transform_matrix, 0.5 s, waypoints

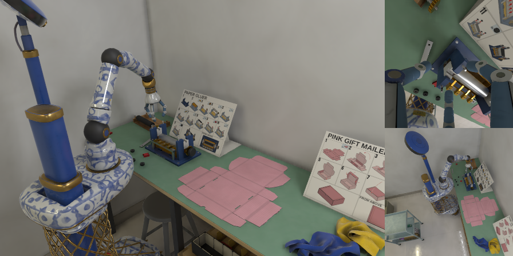R 536 49 174, 3 -8 -100, -5 -100 8, 71, tips 0 -44 147, 38 22 147, -38 22 146. Base. Camera -823 -1084 915, 76 49 -43, 52 -85 -6
matrix: 0.998 -0.053 0.032 0.536 -0.050 -0.996 -0.080 0.049 0.036 0.079 -0.996 0.174; gripper: 0.071; thumb: 0.000 -0.044 0.147; index: 0.038 0.022 0.147; middle: -0.038 0.022 0.146
base: 0.000 0.000 0.000

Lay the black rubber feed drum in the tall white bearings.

matrix: 0.760 0.631 0.157 0.622 0.647 -0.758 -0.084 0.172 0.066 0.165 -0.984 0.131; thumb: 0.000 -0.043 0.147; index: 0.037 0.022 0.147; middle: -0.038 0.022 0.147
